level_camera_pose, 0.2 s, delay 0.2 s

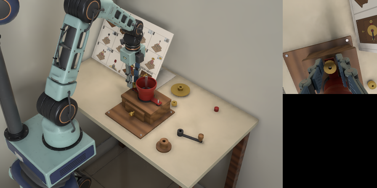R -33 1123 1374, 0 100 -1, 69 1 73, 30. Base. Camera 1240, 0 66 75, 100 0 0
R492781593500600499569501573030 B500500500

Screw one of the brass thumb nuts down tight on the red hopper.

R495780589500600500569500573030
